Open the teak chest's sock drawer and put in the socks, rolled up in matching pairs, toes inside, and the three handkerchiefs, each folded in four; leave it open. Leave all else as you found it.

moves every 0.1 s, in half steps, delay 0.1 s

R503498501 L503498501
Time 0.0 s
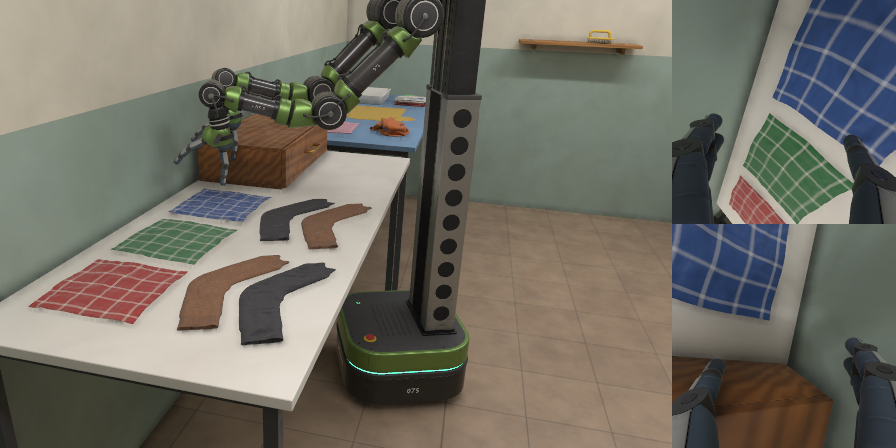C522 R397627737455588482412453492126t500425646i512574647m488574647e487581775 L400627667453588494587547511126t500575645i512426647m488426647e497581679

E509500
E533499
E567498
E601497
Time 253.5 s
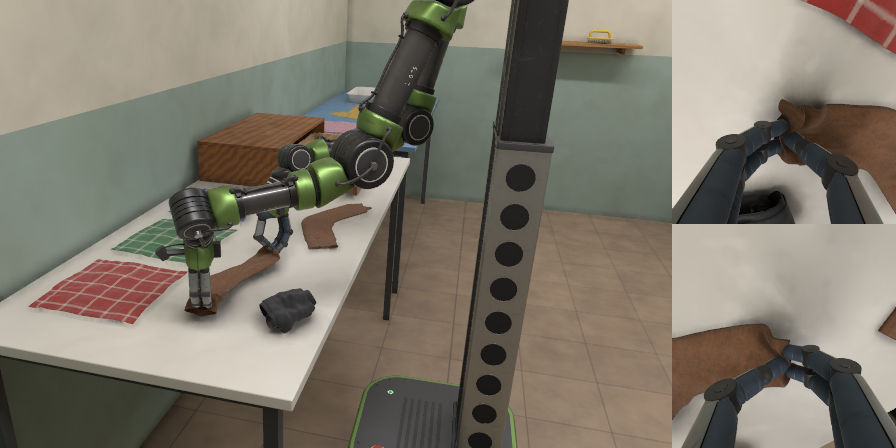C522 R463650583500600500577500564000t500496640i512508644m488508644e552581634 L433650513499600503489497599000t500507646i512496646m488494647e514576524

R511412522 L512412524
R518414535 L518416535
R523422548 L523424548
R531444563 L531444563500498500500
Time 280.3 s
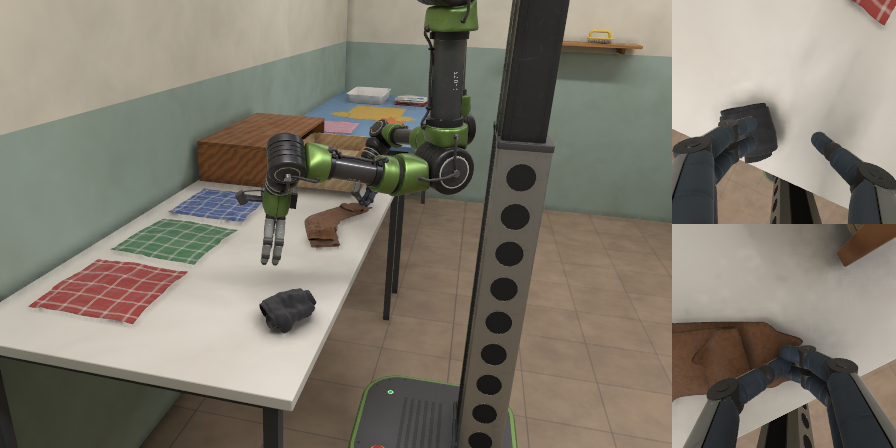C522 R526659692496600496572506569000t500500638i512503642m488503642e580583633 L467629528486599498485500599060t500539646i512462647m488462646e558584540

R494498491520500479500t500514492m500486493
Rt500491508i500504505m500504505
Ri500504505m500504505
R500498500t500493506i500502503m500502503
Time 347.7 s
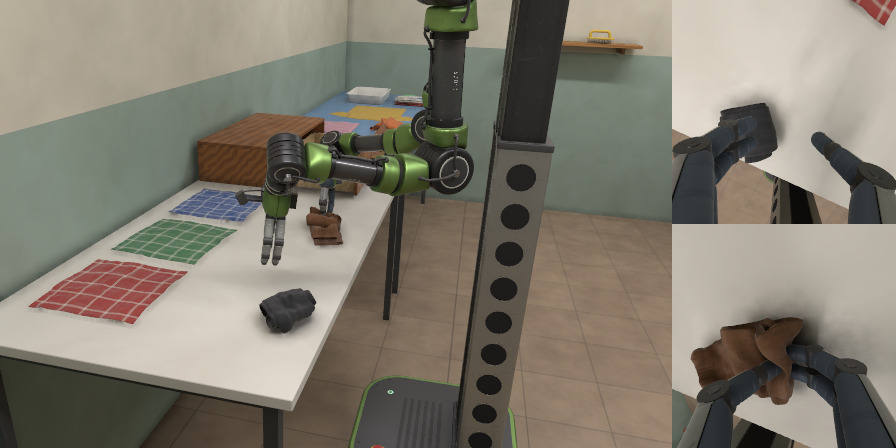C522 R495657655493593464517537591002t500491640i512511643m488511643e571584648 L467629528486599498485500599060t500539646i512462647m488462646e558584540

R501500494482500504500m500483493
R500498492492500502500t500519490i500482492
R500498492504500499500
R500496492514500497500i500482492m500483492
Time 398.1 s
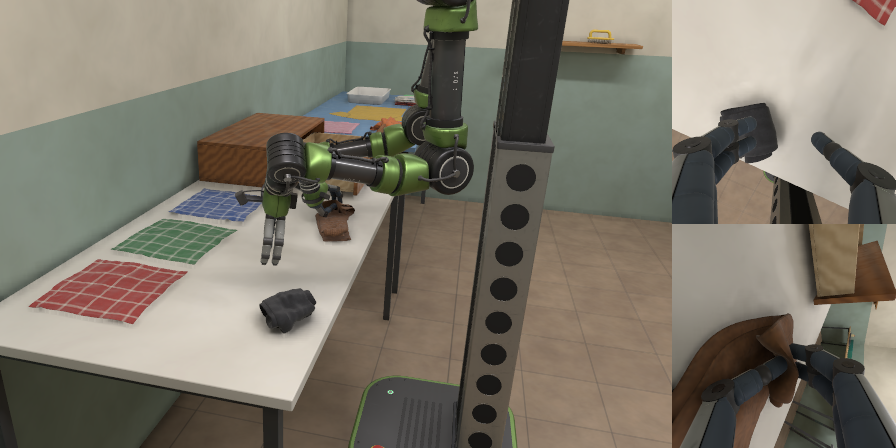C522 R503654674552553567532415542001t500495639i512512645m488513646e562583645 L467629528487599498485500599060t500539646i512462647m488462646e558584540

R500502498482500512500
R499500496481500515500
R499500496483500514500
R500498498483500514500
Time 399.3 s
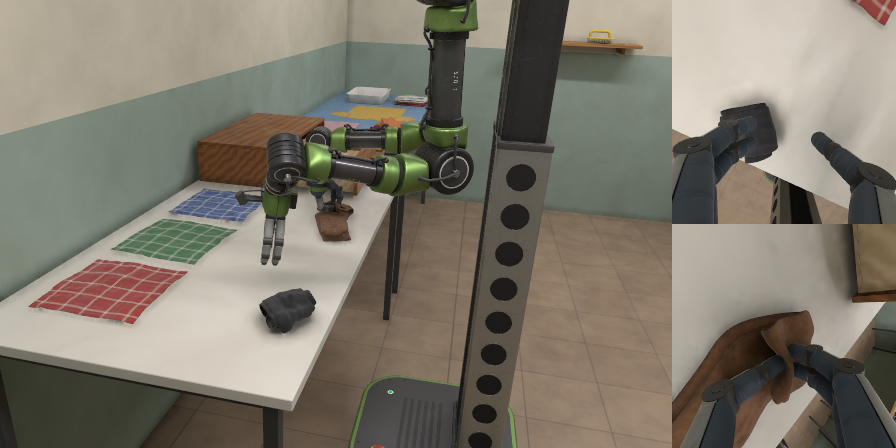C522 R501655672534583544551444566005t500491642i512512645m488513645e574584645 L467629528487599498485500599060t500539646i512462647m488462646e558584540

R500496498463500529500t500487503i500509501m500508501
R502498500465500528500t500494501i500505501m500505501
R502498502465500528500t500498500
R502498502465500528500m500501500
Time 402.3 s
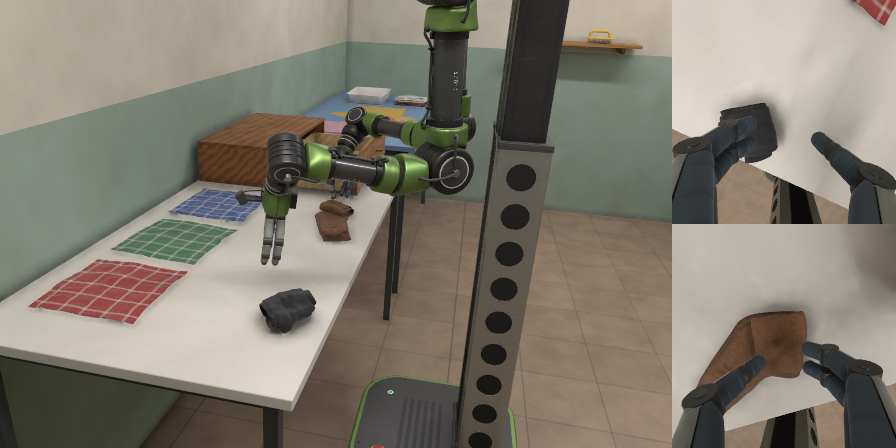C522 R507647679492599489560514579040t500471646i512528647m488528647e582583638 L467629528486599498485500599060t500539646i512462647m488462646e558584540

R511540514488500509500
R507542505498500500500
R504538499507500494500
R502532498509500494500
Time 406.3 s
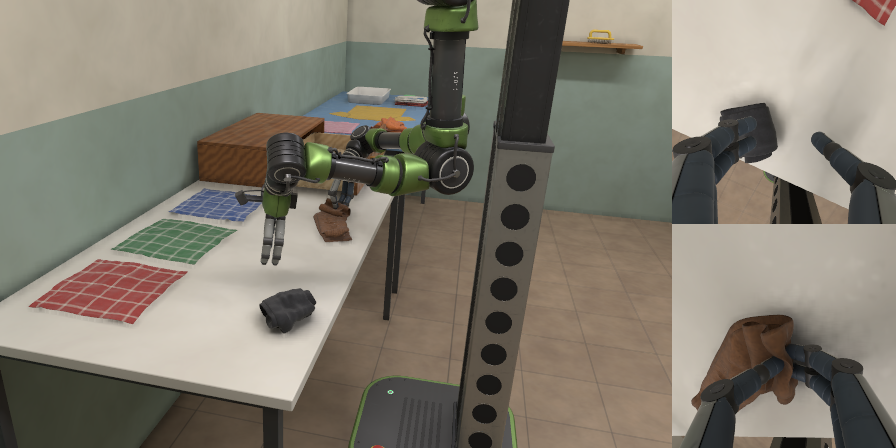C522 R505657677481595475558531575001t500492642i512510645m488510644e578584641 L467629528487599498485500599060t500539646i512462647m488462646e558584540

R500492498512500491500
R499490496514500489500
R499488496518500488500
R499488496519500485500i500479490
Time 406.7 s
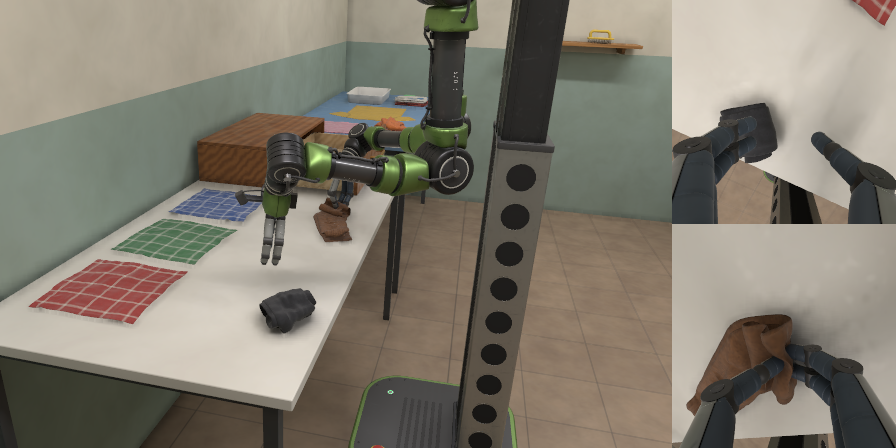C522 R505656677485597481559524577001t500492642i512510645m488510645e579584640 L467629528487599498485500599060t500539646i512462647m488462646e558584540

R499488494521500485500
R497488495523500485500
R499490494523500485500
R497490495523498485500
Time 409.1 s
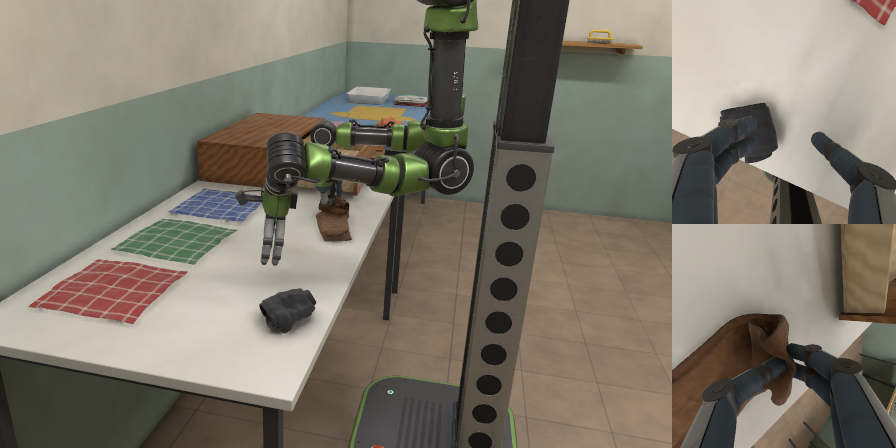C522 R502649671526578557534438571000t500494641i512511646m488510645e578584645 L467629528487599498485500599060t500539646i512462647m488462646e558584540

R497498486522488489500
R497500486522488489500
R499500486521486491500
R499502486521486493500
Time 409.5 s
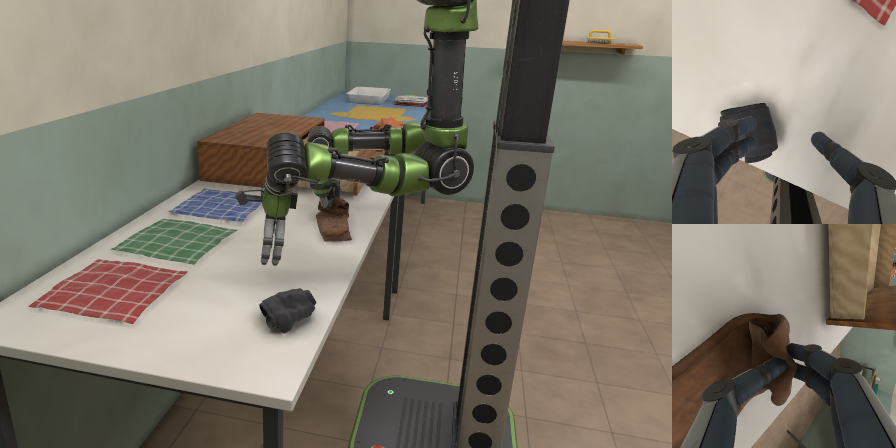C522 R501649669526568568525427564000t500494640i512511646m488510645e576584645 L467629528486599498485500599060t500539646i512462647m488462646e558584540

R499502486521484495500
R498502484521484495500
R498502484521484495500
R498504482521484495500
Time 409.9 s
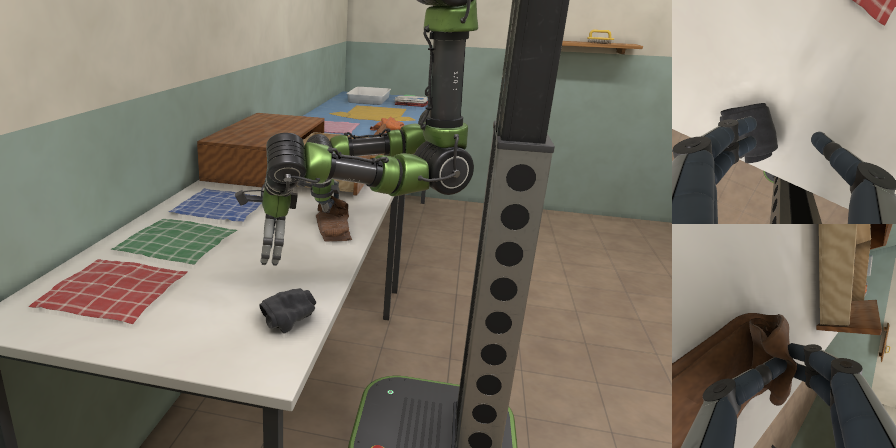C522 R500649667522558578516419556000t500495640i512511646m488511645e574584645 L467629528486599498485500599060t500539646i512462647m488462646e558584540

R498506482520484496500
R499506480518482496500i500477488
R499508478514480497500
R499510478510480498500
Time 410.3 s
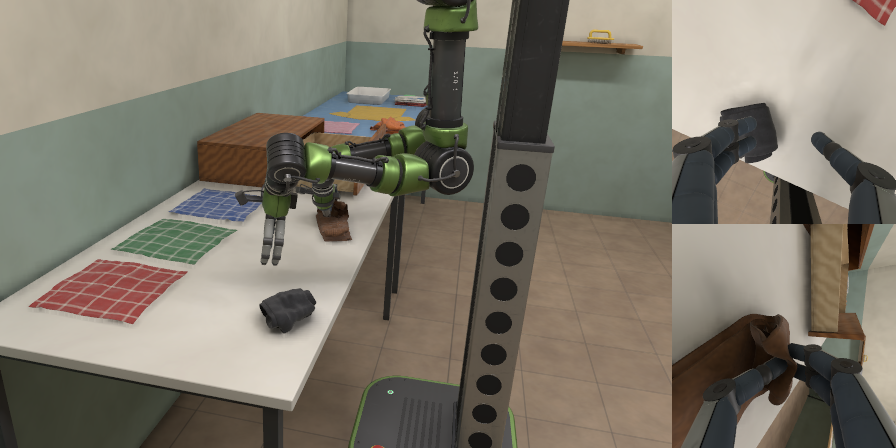C522 R499649664516548586509412547000t500495640i512511646m488511645e573584645 L467629528487599498485500599060t500539646i512462647m488462646e558584540

R499510480504482499500
R500510484502486500500
hold
hold
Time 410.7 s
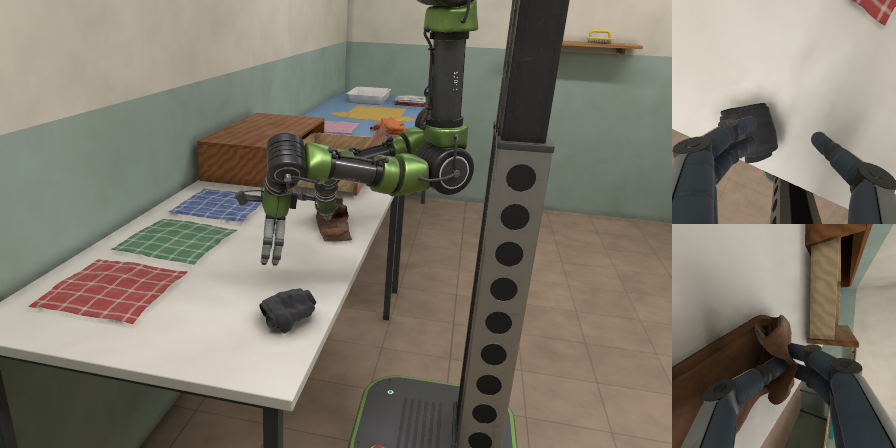C522 R499651661507544590504410544000t500495640i512511646m488511645e573584645 L467629528486599498485500599060t500539646i512462647m488462646e558584540

hold
hold
R502500498
R504502489496500501500
R503506477490500500500
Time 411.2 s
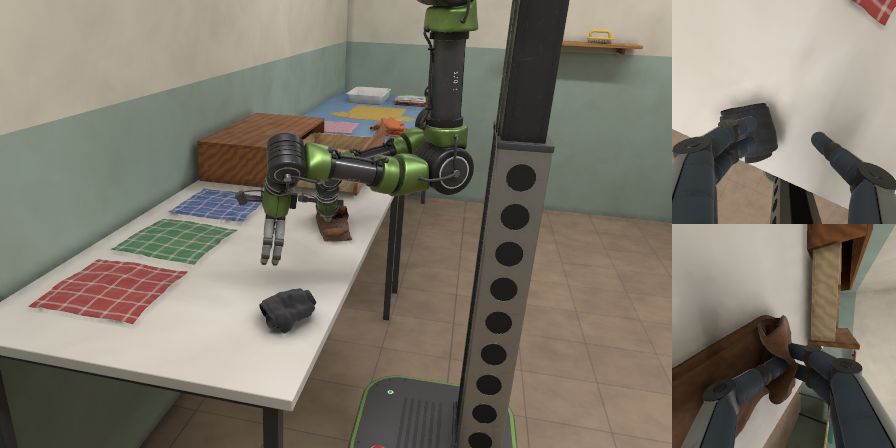C522 R499651660505544590503410544000t500495640i512511646m488511645e573584645 L467629528487599498485500599060t500539646i512462647m488462646e558584540

R506508470478500501500
R505508468467500501500
R505506478466500502500
R504502489468500503500t500517491i500479490m500481491
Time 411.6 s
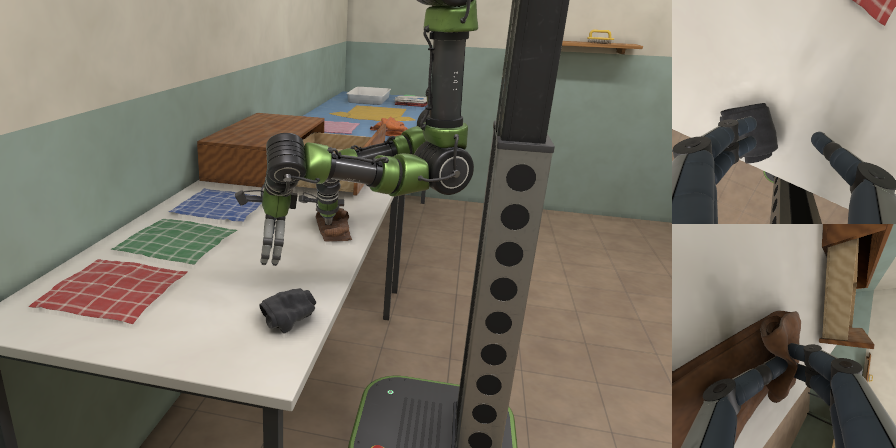C522 R499653655505555583503417555000t500495640i512511646m488511645e575584645 L467629528487599498485500599060t500539646i512462647m488462646e558584540

R502500498474500502500t500512494i500484492m500485493
R502498500476500501500t500510496i500486494m500488495
R500496500478500501500t500505499i500490496m500491497
R502496500476500501500t500495503i500500499m500500499
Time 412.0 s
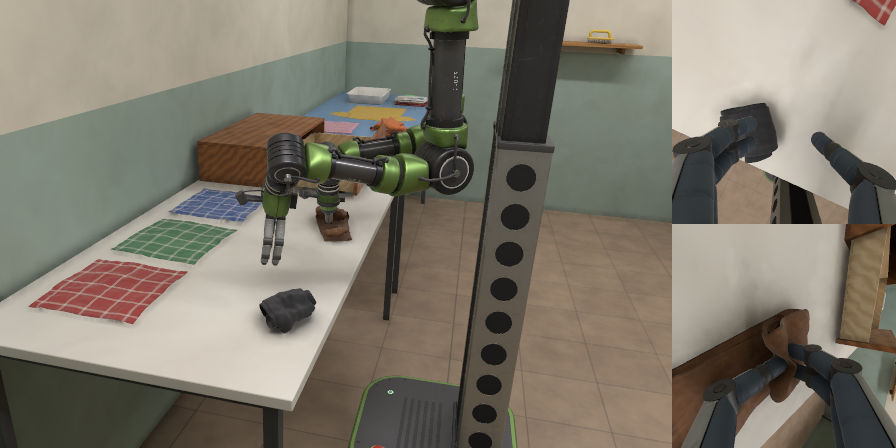C522 R499654654505568574504426567000t500494641i512511646m488511646e578584646 L467629528487599498485500599060t500539646i512462647m488462646e558584540

R502498500470500503500t500488504i500506500m500506501
R504498499462500503500t500488504m500506501
R502498498456500504500t500486503i500509501m500509501
R502496498454500504500t500493501i500505500m500505500
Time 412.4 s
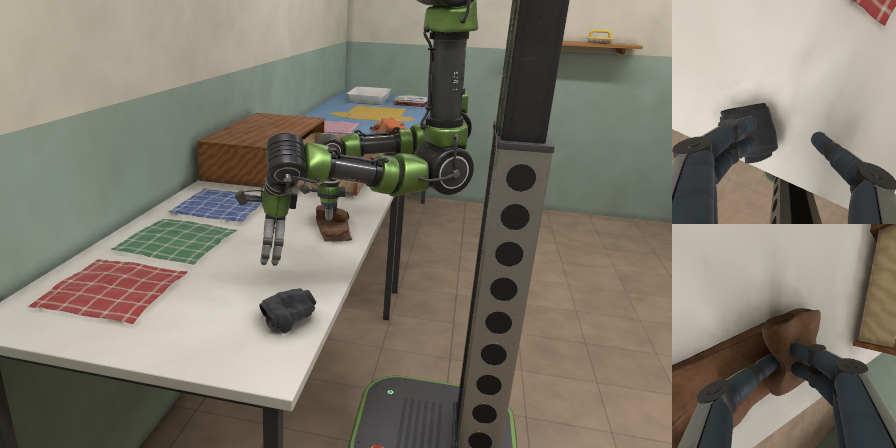C522 R499654653504580560505440580015t500483645i512516646m488516646e582584646 L467629528487599498485500599060t500539646i512462647m488462646e558584540

R500496498456500504500i500504500m500504500
R500496500460500503500i500502500m500502500
R500496500464500502500
R502498502466500502500t500499500i500502500m500502500
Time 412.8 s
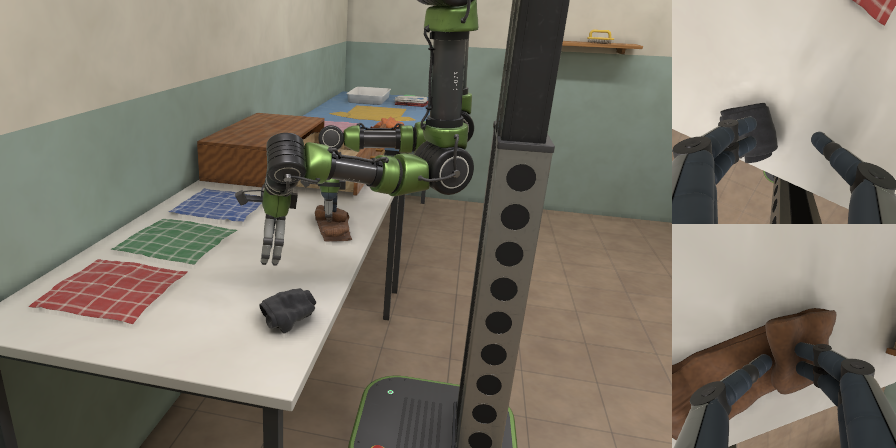C522 R499653652502593538506462592025t500478646i512520646m488520647e584583645 L467629528487599498485500599060t500539646i512462647m488462646e558584540

R502498502466500504500
R502498502468500503500i500501500
R502498502476500501500
hold
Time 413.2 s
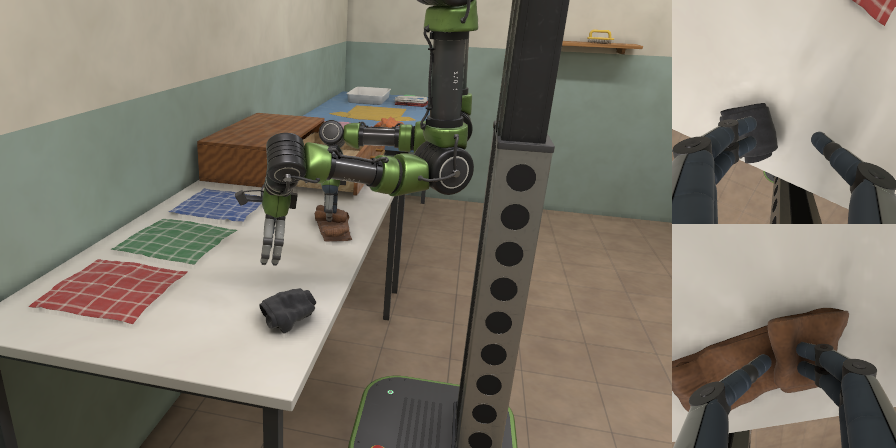C522 R499653652501598519506481598027t500477646i512522646m488522647e584583644 L467629528487599498485500599060t500539646i512462647m488462646e558584540

R500500500
hold
hold
hold
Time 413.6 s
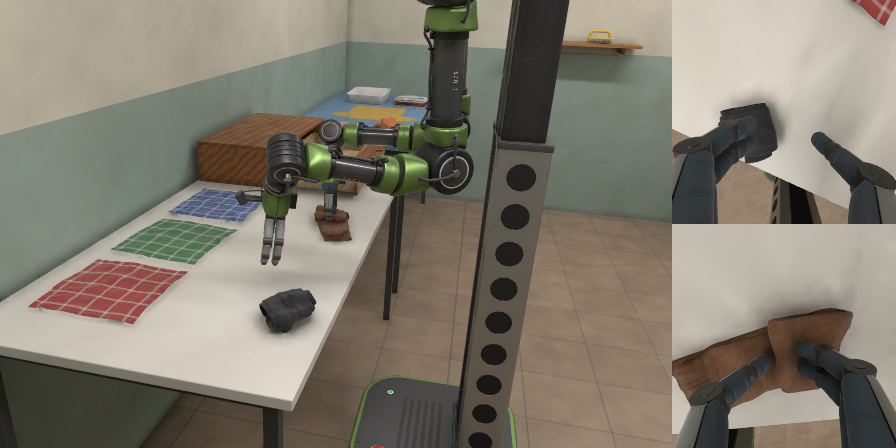C522 R499653652501599515506485599028t500477646i512522646m488522647e583584643 L467629528487599498485500599060t500539646i512462647m488462646e558584540

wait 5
R503488503496500501500t500499500i500501500m500501500
R504476507492500502500t500497500i500503500m500503500
R505468511488500501500
R503466514488500501500t500496500i500504500m500504500
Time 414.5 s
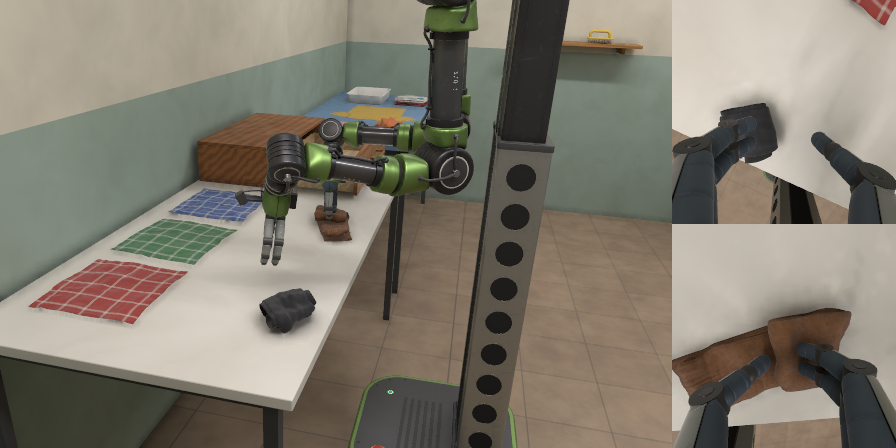C522 R499652652501599514506486599029t500476646i512523646m488523647e583584643 L467629528487599498485500599060t500539646i512462647m488462646e558584540

R502470516486500501500
R502474520488500501500t500497500i500504500m500504500
R505478521488500501500
R503478524488500501500t500497500i500504500m500504500
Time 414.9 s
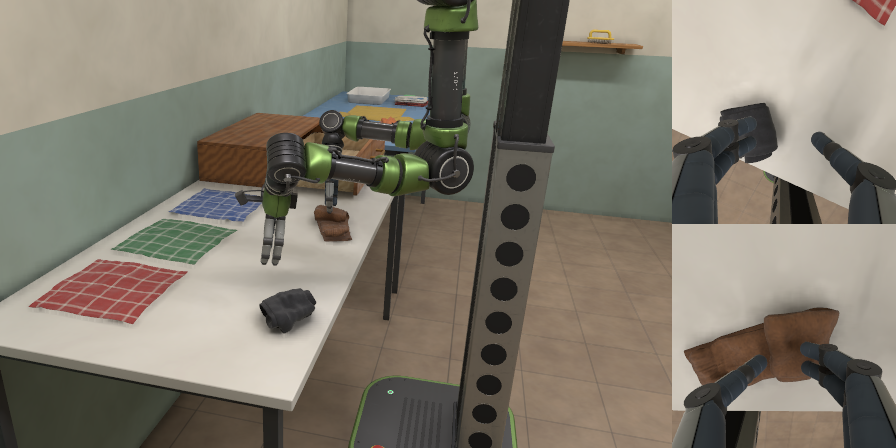C522 R499647655500600506506494600037t500472646i512526646m488526647e582584643 L467629528487599498485500599060t500539646i512462647m488462646e558584540

R503478524486500501500t500497500
R503478524488500501500
R504484518492500500500
hold
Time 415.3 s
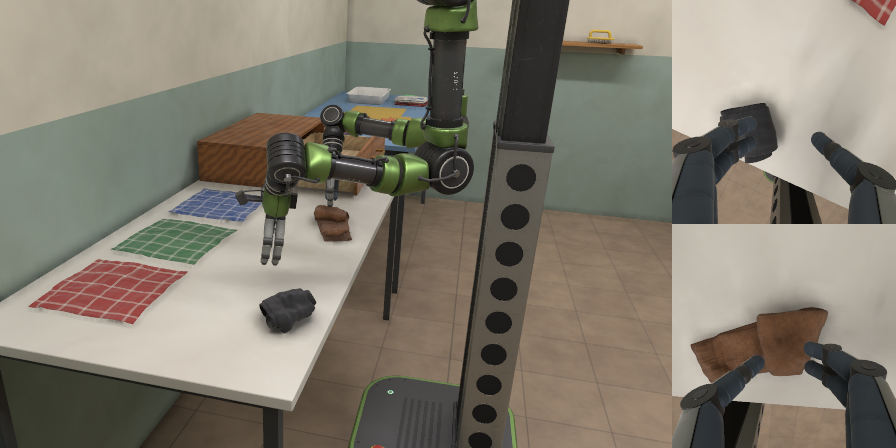C522 R500643659500600498506502600044t500469646i512530647m488530647e580584643 L467629528486599498485500599060t500539646i512462647m488462646e558584540

hold
R502500500
hold
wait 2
R503500505496502501500
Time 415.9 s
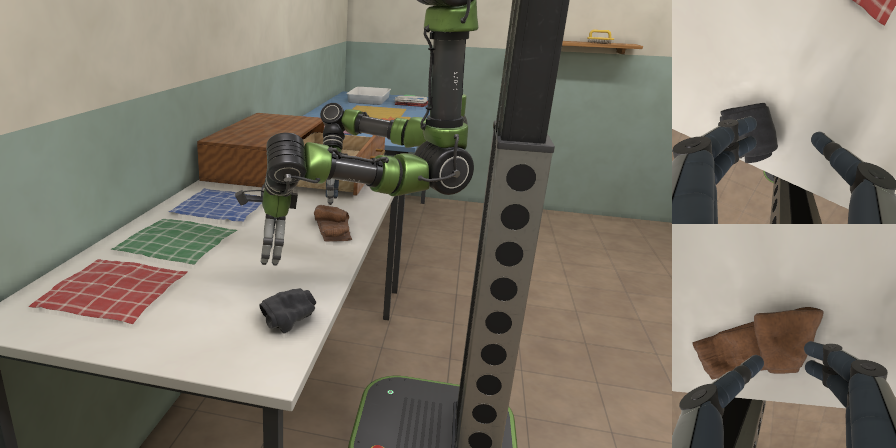C522 R500643660500600497506503600044t500469646i512530647m488530647e579584643 L467629528486599498485500599060t500539646i512462647m488462646e558584540

R505500511494504501500
R506502519488506503500
R506506525486508503500
R507512529482510504500
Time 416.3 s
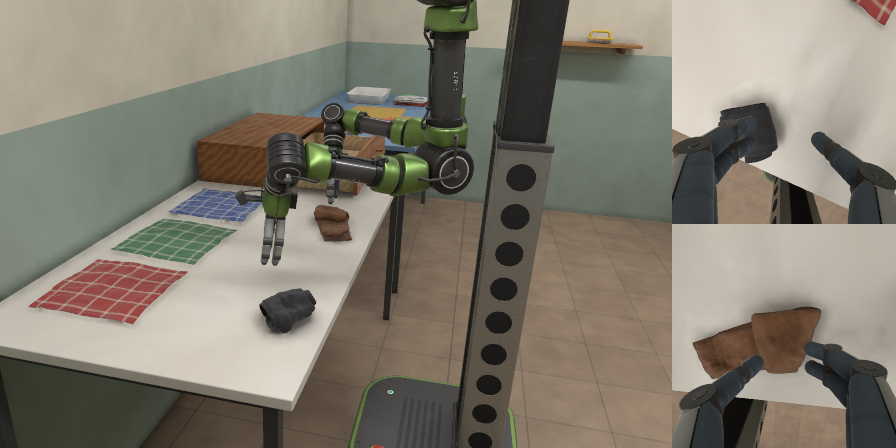C522 R500643661499600494508506599044t500469646i512530647m488530647e578584643 L467629528487599498485500599060t500539646i512462647m488462646e558584540

R507516531480512502500t500499500i500501500m500501500
R509522529480512502500
R507526523480512502500
R505532515482510502500
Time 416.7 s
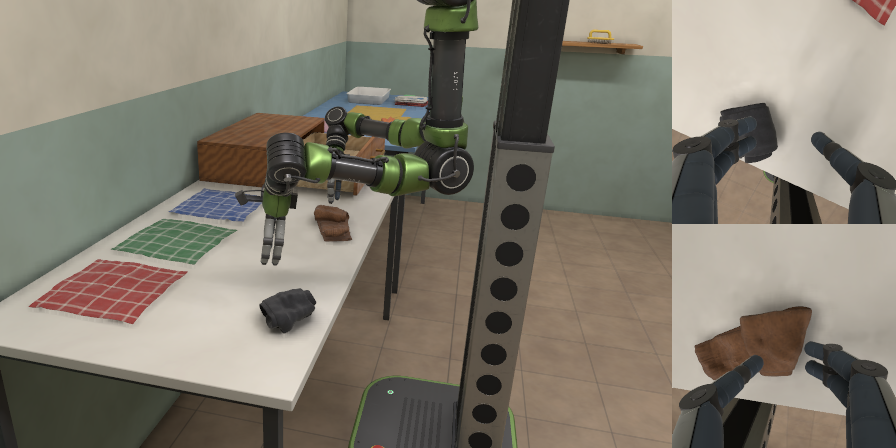C522 R501645666497598483514517598045t500468646i512531647m488531647e576584644 L467629528486599498485500599060t500539646i512462647m488462646e558584540

R504536509486510501500
R503540505496506501500
R502544502504504499500
R502538500
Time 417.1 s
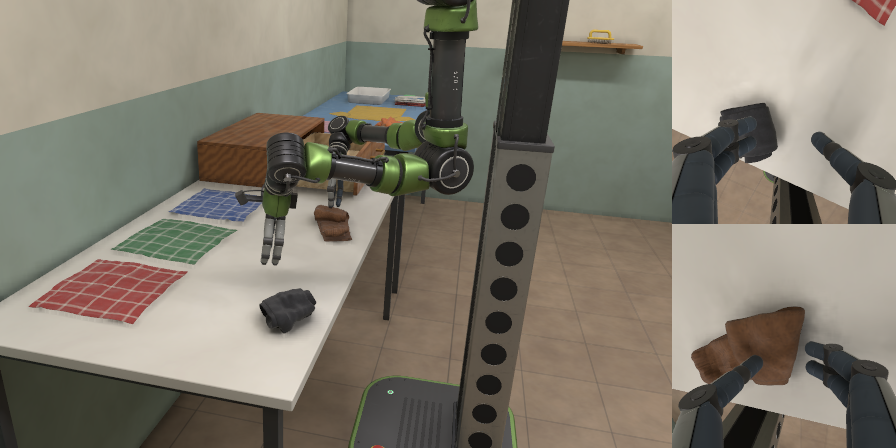C522 R501651668495597475519526595046t500468646i512531647m488531647e573584646 L467629528486599498485500599060t500539646i512462647m488462646e558584540

R502530498508500498500
R502518498
hold
hold
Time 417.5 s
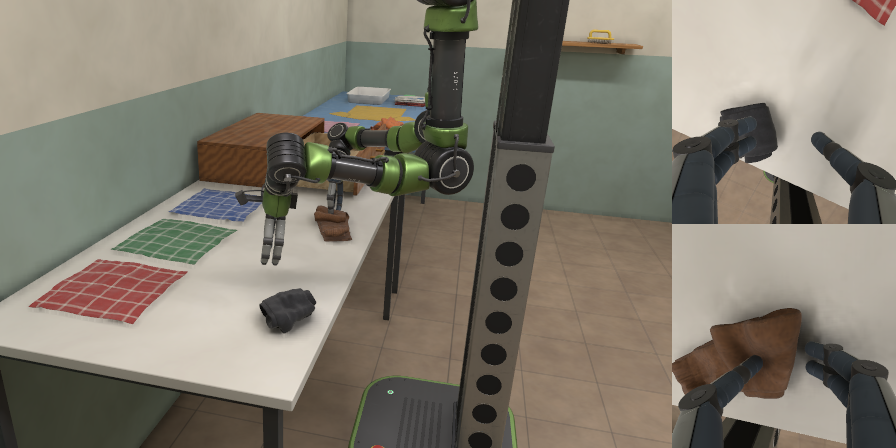C522 R501657668496597478520522595046t500468646i512531647m488531647e573584646 L467629528486599498485500599060t500539646i512462647m488462646e558584540

hold
R502500498498500500500t500501500
R501500496496500501500t500507498i500495499m500495499
R501500496494500501500t500504500i500497500m500496500
R501500496492500502500t500506498i500495499m500495499
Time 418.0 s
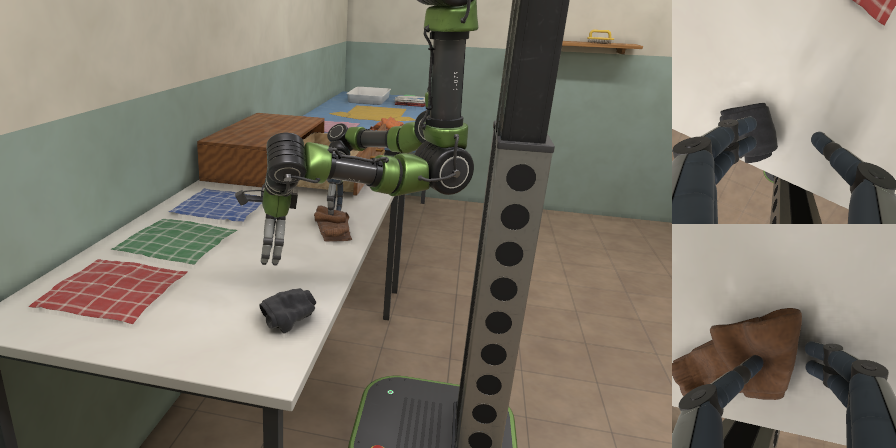C522 R501657667496597478519523595044t500469645i512530646m488531647e573584646 L467629528486599498485500599060t500539646i512462647m488462646e558584540

R501500496492500502500t500515496i500488498m500488498
R501500494492500502500t500504500i500496500m500496500
R501500494492500502500i500497501m500497501
R501500494492500502500t500505500i500496500m500495500
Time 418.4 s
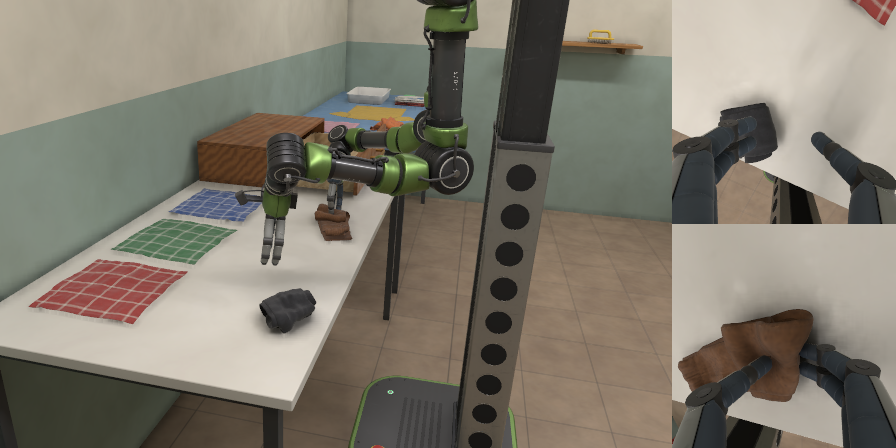C522 R501657666495596473519527594024t500480643i512522645m488521645e572584647 L467629528486599498485500599060t500539646i512462647m488462646e558584540

R501500494488500503500t500518493i500485495m500485495
R501500494486500503500t500530485i500476490m500476490
R499502494482500504500t500526486i500478491m500478491
R501502494480500504500t500520490i500483494
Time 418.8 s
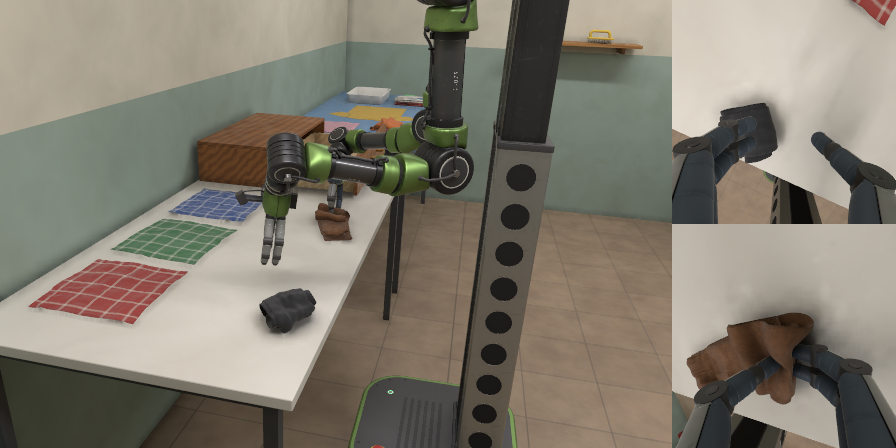C522 R501657665494594467519533592006t500490640i512513643m488513643e571584648 L467629528486599498485500599060t500539646i512462647m488462646e558584540

R501502494480500504500
R501500494482500504500m500483493
R500498492494500501500t500520490i500483493m500482493
R500496492506500499500t500521489
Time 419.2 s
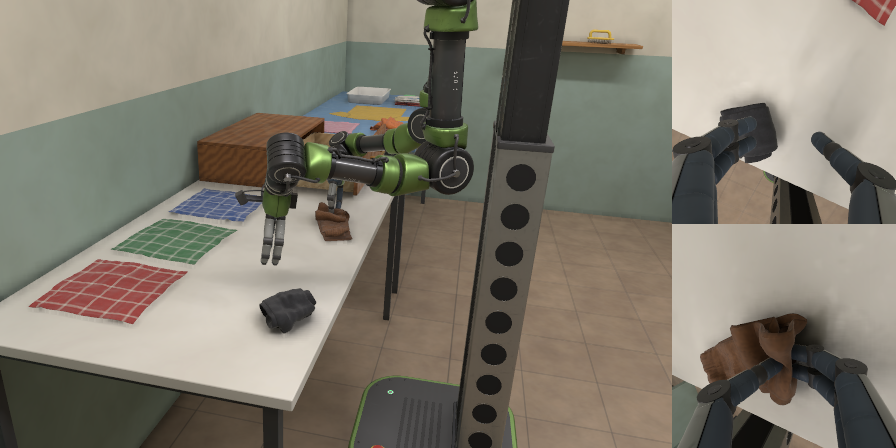C522 R501657664491590457518544588005t500490641i512512644m488512644e569584650 L467629528486599498485500599060t500539646i512462647m488462646e558584540

R500494490516500496500m500481492
R500494490520500496500i500482492
R500494492521500495500
R498494492520500498500
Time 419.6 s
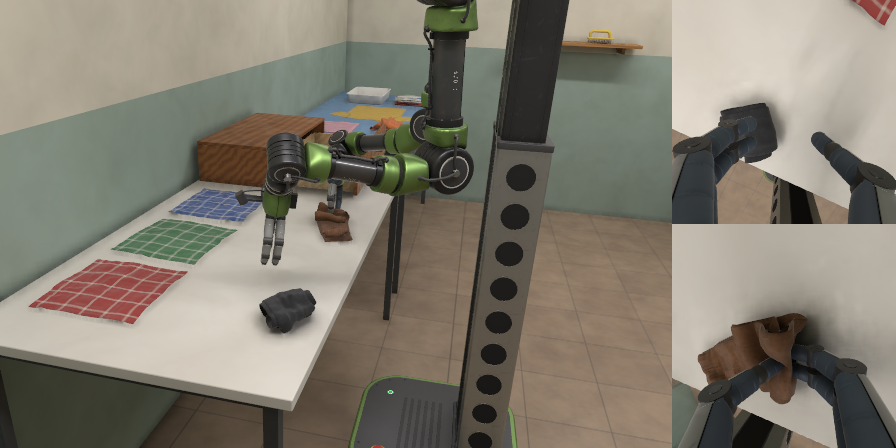C522 R501657663493592462518538591004t500490641i512512644m488512644e571584648 L467629528486599498485500599060t500539646i512462647m488462646e558584540

R501496496514500499500t500522488
R502498498m500480491
hold
hold
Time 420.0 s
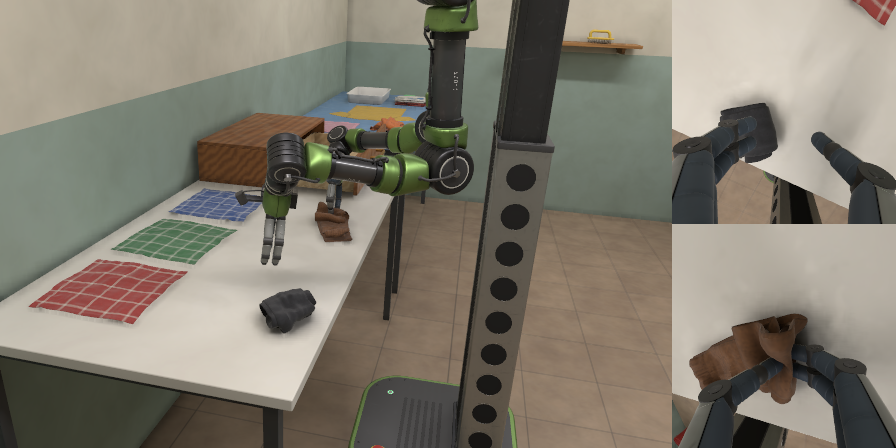C522 R500656662494596471519529594004t500491641i512512644m488512645e574584646 L467629528486599498485500599060t500539646i512462647m488462646e558584540

hold
Ri500481492
hold
hold
Ri500481491
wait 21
R500498500504500499500
R500494498508500498500
R500490498516500496500
R499486496520500496500
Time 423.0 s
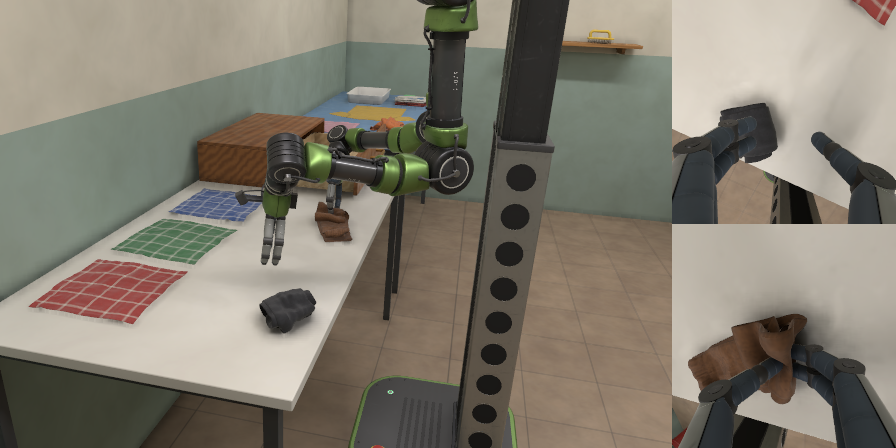C522 R500656662494596473519528594004t500491641i512511645m488512645e574584645 L467629528486599498485500599060t500539646i512462647m488462646e558584540

R499484496525500494500
R499484496528502496500
R499484494530502495500
R499484494530500495500m500479490
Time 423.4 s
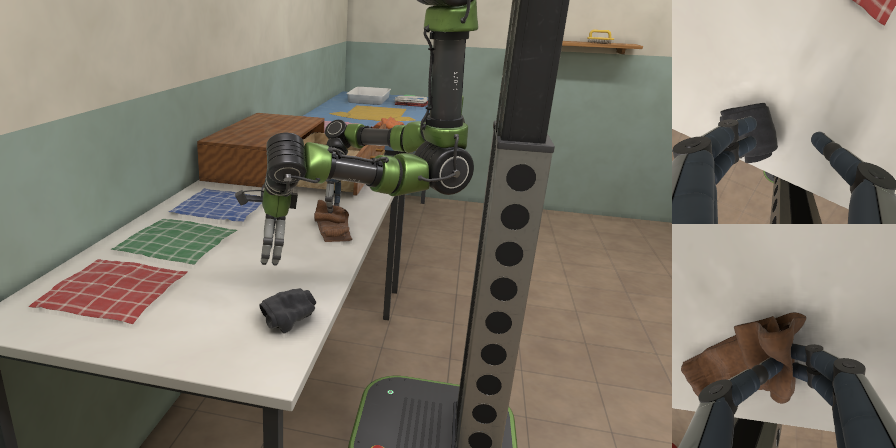C522 R500654662497599486520514597004t500491641i512511645m488512645e577584643 L467629528487599498485500599060t500539646i512462647m488462646e558584540

R501484494530498495500
R501486494530498495500
R500486492530496495500
R500488492530496495500
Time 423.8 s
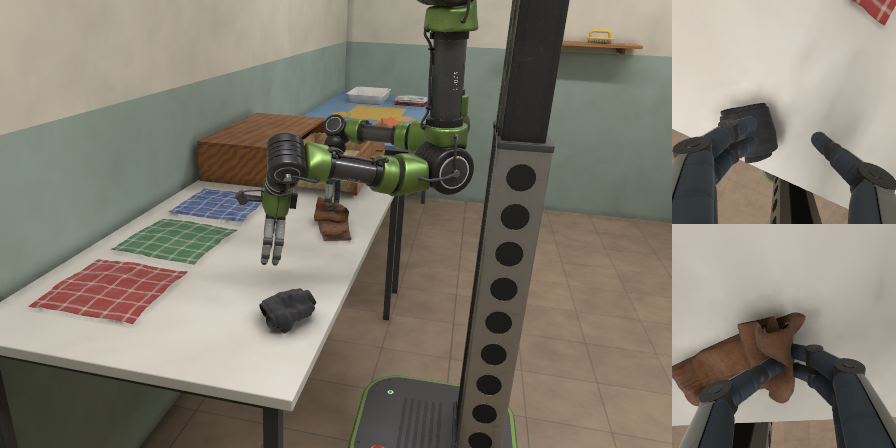C522 R500652661500600503519497598004t500491641i512512645m488513645e581584642 L467629528487599498485500599060t500539646i512462647m488462646e558584540

R502488489530496495500
R504488489530496495500
R503488487530496495500
R501490487530496495500i500480490
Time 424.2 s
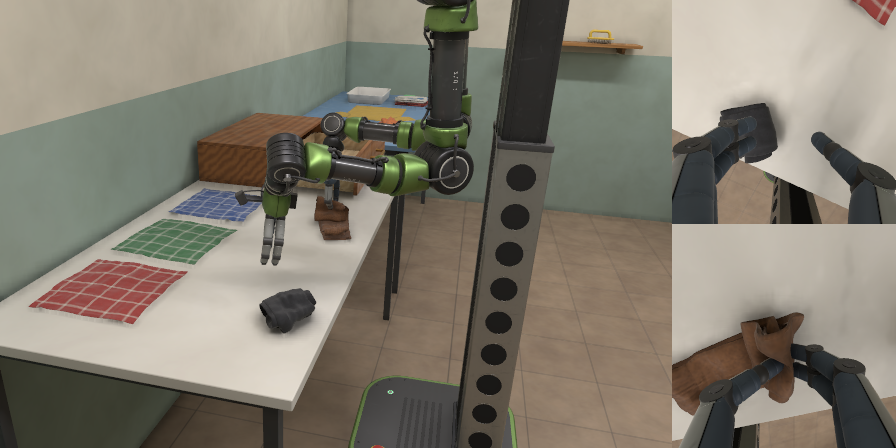C522 R500650660503598521517479596004t500491641i512512645m488513645e584583643 L467629528487599498485500599060t500539646i512462647m488462646e558584540

R501490487530496495500
R503492487530494495500t500521488
R503492485530494495500
R505492485530494495500
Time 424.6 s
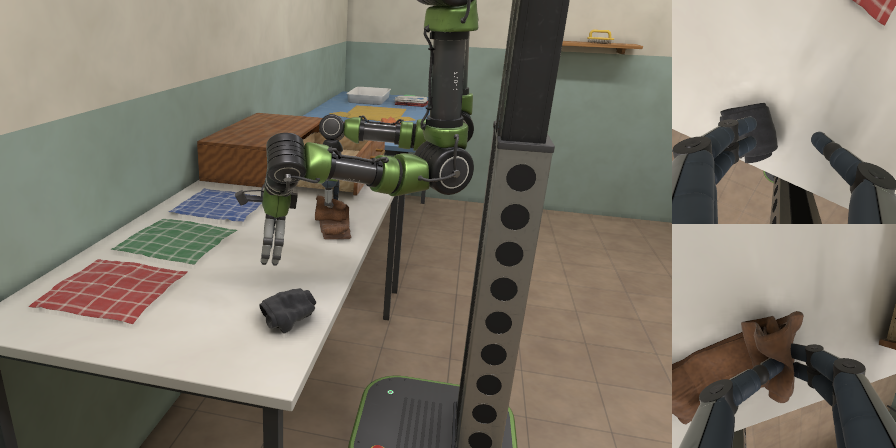C522 R500648659505593537514462592004t500492641i512512645m488513645e585583644 L467629528487599498485500599060t500539646i512462647m488462646e558584540

R503492485530494497500
R505492485530494497500
R504492483528494498500
R504492483528494498500
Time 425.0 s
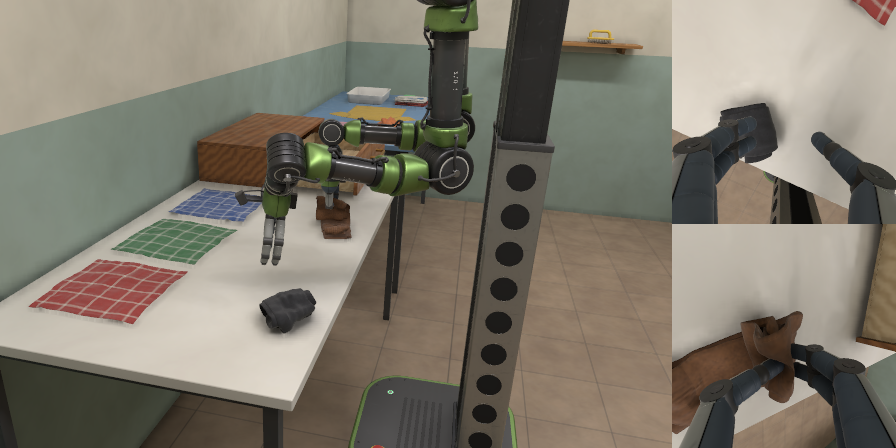C522 R500647656505585553509447584003t500492641i512512645m488513645e585583646 L467629528487599498485500599060t500539646i512462647m488462646e558584540

R504494481528494498500
R506496480530494497500
R505496478530494497500
R507498478530494497500
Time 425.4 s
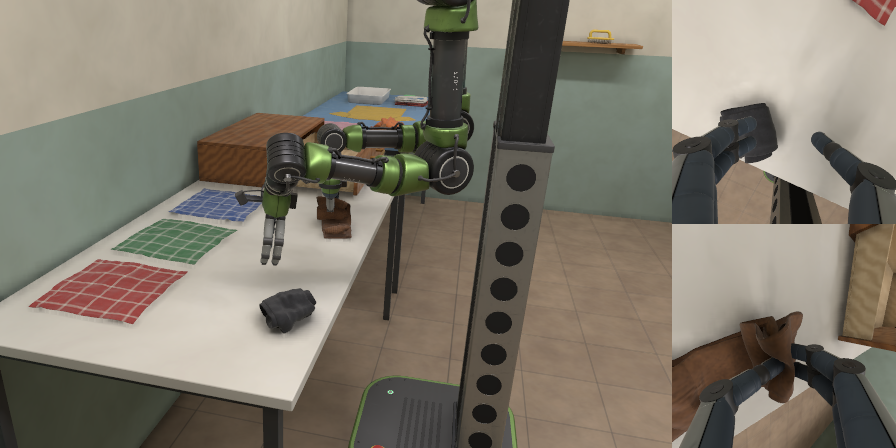C522 R500645654505574567506433574003t500492641i512512645m488513646e583584647 L467629528487599498485500599060t500539646i512462647m488462646e558584540

R507498476529492500500
R507502476529490500500
R508502472529488500500
R509504469529488500500
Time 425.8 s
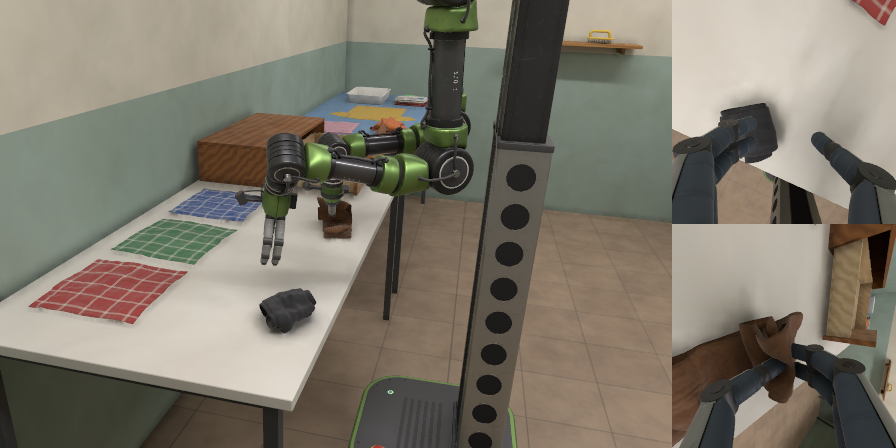C522 R501645650502562579502421562003t500493640i512512645m488513646e580584647 L467629528487599498485500599060t500539646i512462647m488462646e558584540

R511504467529488500500
R510506463527488500500
R511512457521488501500
R510518455515486501500
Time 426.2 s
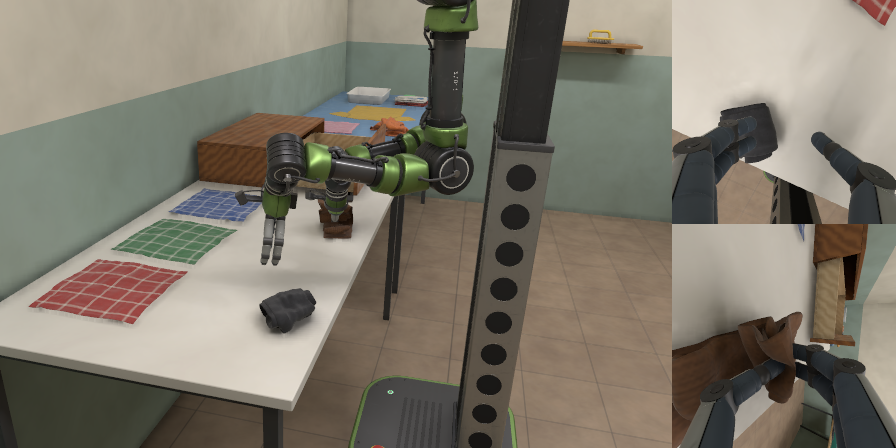C522 R502646645496548588498412548003t500493640i512512645m488513646e577584647 L467629528487599498485500599060t500539646i512462647m488462646e558584540

R509522459508486500500
R507518468506490501500
R506512480
hold
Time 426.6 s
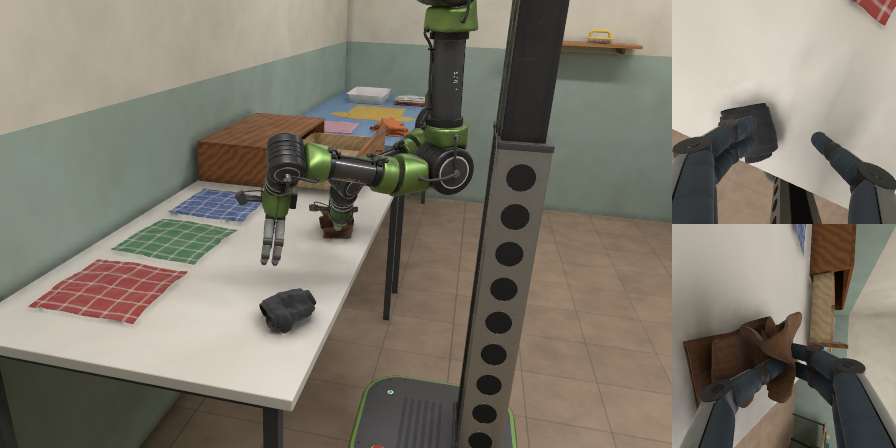C522 R503649638489541590495409541003t500493640i512512645m488513646e574584645 L467629528487599498485500599060t500539646i512462647m488462646e558584540

R503502497500498500500
hold
hold
hold
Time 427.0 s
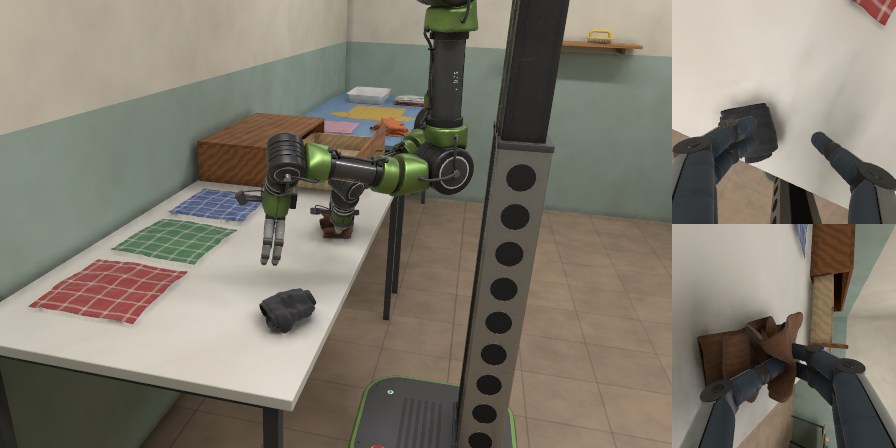C522 R504649637488540591495409540003t500493640i512512645m488513646e573584644 L467629528487599498485500599060t500539646i512462647m488462646e558584540

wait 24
R503498493500504500500
R503500487498506500500
R504500481498508500500
R503500479496508499500
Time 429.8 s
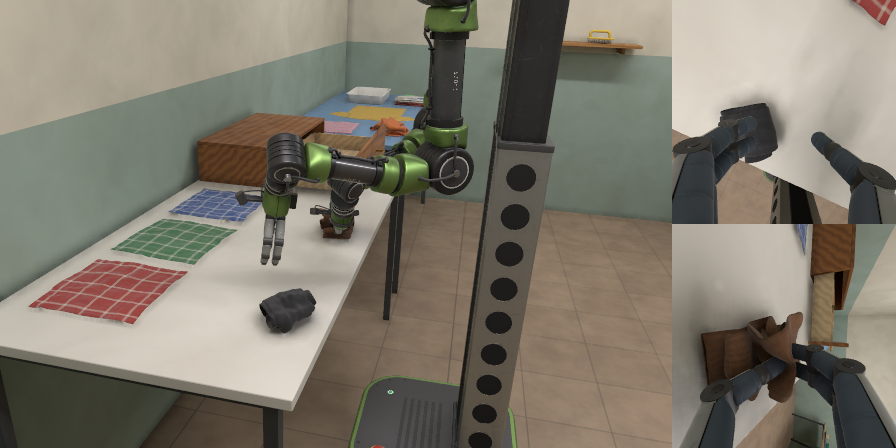C522 R504650635490541591496409541003t500493640i512512645m488513646e572584644 L467629528487599498485500599060t500539646i512462647m488462646e558584540

R504504472492510500500
R506508470485510499500
R505510468477508499500
R504506472469504497500
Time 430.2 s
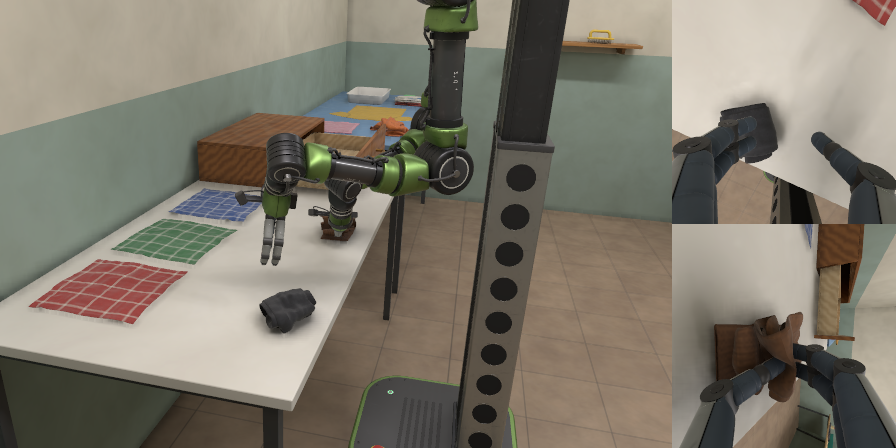C522 R504651631495546589498411546003t500493640i512512645m488513646e570584642 L467629528487599498485500599060t500539646i512462647m488462646e558584540

R502504481467502497500
R502500491469500499500t500519490i500480490
R502498498471500500500t500518491i500481491m500479490
R502498502473500500500t500517491m500480491
